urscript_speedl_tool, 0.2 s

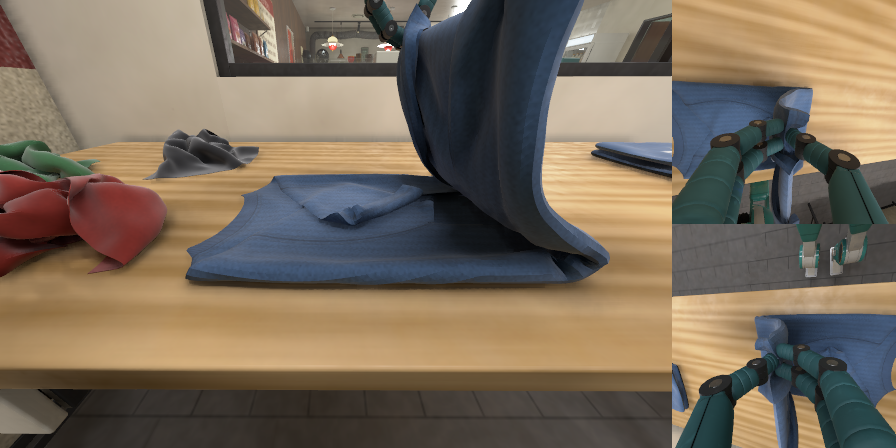R 94 -72 169, 25 97 0, -97 25 -1, 0, tips 0 -14 144, 12 -1 145, -12 -3 144. L 94 -71 387, 25 97 0, 97 -25 2, 0, tips 0 9 145, 12 -8 145, -12 -7 146. Base. Head 0 30. Camera 949, 0 50 87, 100 0 0

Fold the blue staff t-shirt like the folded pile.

speedl(in_tool([-0.005, 0.072, 0.019, 0.11, 0.00, 0.00]), a=5) # right
rq_move(255) # right
set_thumb([0.000, 0.000, 0.000]) # right
set_index([0.000, 0.000, 0.000]) # right
set_middle([0.000, 0.000, 0.000]) # right
speedl(in_tool([0.004, -0.070, 0.019, -0.15, 0.00, 0.00]), a=5) # left
rq_move(255) # left
set_thumb([0.000, 0.000, 0.000]) # left
set_index([0.000, 0.000, 0.000]) # left
set_middle([0.000, 0.000, 0.000]) # left
set_base([0.000, 0.000, 0.00])
set_head([0.00, 0.00])
